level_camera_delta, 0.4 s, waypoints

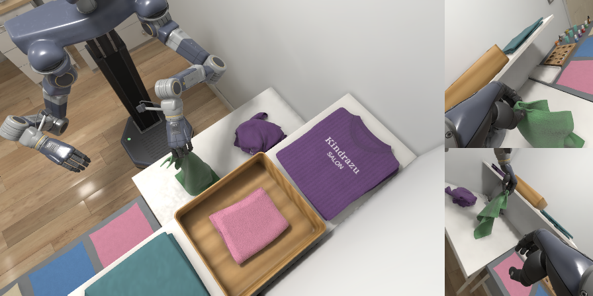R -537 974 341, 32 94 -14, 85 -35 -39, 36, tips 15 21 124, 21 72 125, 4 72 125, -13 73 122, -28 74 109. L -166 932 357, 4 98 -20, -18 21 96, 0, tips 17 -42 123, 22 -59 126, 4 -57 125, -13 -52 122, -28 -54 110. Base. Camera 1286, 0 93 37, 100 0 0

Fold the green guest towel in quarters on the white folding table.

R500500500500500500501t500501500i500500500m500500500r500500500l500500500 L519438515503500500499t500485494i499513495m501505498r500500500 B500500500
